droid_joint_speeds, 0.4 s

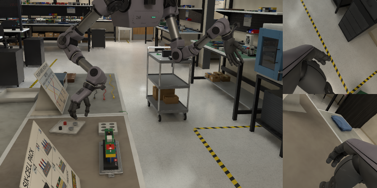R joints -47 28 111 -16 -77 119, 130 -498 126, 0 0 -100, -9 -100 0, 44, tips 15 17 124, 23 77 126, 5 77 125, -11 40 66, -27 38 59. L joints 17 0 114 -20 -106 141, 526 348 388, 81 -4 -58, 44 -61 66, 96, tips 15 12 123, 26 -105 124, 5 -106 125, -16 -106 122, -40 -102 103. Torso joints 766. Base. Camera 1371 -1272 672, -69 67 -29, 69 72 2

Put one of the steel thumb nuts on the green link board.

[-0.67, 0.00, -0.11, -0.49, 0.77, 0.29, 0.54, 0.000, 0.000, 0.000, 0.000, 0.000, 0.000, 0.000, 0.000, 0.000, 0.000, 0.000, 0.000, 0.000, 0.000, 0.000, 0.00, 0.00, 0.00, 0.00, 0.00, 0.00, 0.00, 0.000, 0.000, 0.000, 0.000, 0.000, 0.000, 0.000, 0.000, 0.000, 0.000, 0.000, 0.000, 0.000, 0.000, 0.000, -0.001, 0.000, 0.000, 0.000]
